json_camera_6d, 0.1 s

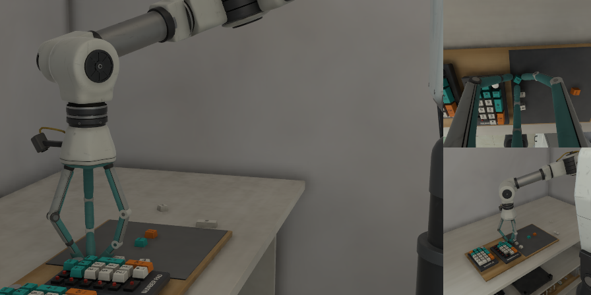R -199 164 1072, -1 98 20, 74 -13 66, 23, tips 0 -18 199, 16 9 199, -15 9 199. Base. Camera 399, 1 -98 -20
{"arm": {"position": [-0.199, 0.164, 1.072], "rotation": [-0.670, -0.154, 0.726, 0.742, -0.128, 0.658], "gripper": 0.023, "thumb": [0.000, -0.018, 0.199], "index": [0.016, 0.009, 0.199], "middle": [-0.015, 0.009, 0.199]}, "base": [0.000, 0.000, 0.000]}

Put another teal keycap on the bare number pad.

{"arm": {"position": [-0.199, 0.165, 1.071], "rotation": [-0.671, -0.154, 0.726, 0.742, -0.127, 0.659], "gripper": 0.023, "thumb": [0.000, -0.017, 0.199], "index": [0.015, 0.008, 0.199], "middle": [-0.014, 0.008, 0.199]}, "base": [0.000, 0.000, 0.000]}
